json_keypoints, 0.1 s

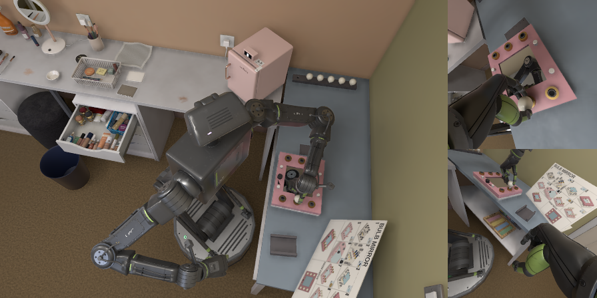R 237 -245 118, -18 20 -96, 65 76 3, 26, tips 15 18 124, 15 75 126, 6 43 74, -10 40 66, -21 39 59. L 353 198 87, 21 -30 -93, 53 -77 36, 29, tips 16 -23 124, 24 -67 125, 6 -67 124, -10 -42 56, -22 -42 51. Base. Camera 406 -414 1441, -31 38 -87, 78 62 0
{"right": {"points": [259.2, -268.9, 233.9, 222.1, -262.3, 117.6, 252.5, -227.2, 119.2], "thumb": [14.8, 17.9, 124.3], "index": [15.0, 75.4, 125.7], "middle": [6.4, 43.3, 74.0], "ring": [-9.9, 39.7, 65.7], "little": [-21.0, 39.2, 59.4]}, "left": {"points": [327.9, 233.5, 198.6, 366.0, 179.5, 95.5, 340.2, 216.7, 77.9], "thumb": [16.2, -23.0, 124.3], "index": [23.5, -66.5, 124.8], "middle": [6.3, -66.7, 124.3], "ring": [-10.5, -42.3, 55.9], "little": [-22.1, -42.1, 50.6]}, "base": [0.0, 0.0, 0.000]}

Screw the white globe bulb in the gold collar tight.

{"right": {"points": [259.0, -268.5, 234.1, 222.0, -261.9, 117.8, 252.2, -227.0, 119.3], "thumb": [14.8, 17.5, 124.3], "index": [15.0, 75.1, 125.7], "middle": [6.4, 43.4, 74.2], "ring": [-9.9, 39.8, 65.8], "little": [-21.6, 39.2, 59.0]}, "left": {"points": [325.0, 231.6, 197.9, 363.0, 185.5, 92.4, 342.6, 211.2, 79.7], "thumb": [16.2, -25.0, 123.8], "ring": [-10.4, -42.4, 55.8], "little": [-21.6, -42.1, 50.4]}, "base": [-0.1, 0.1, 0.000]}
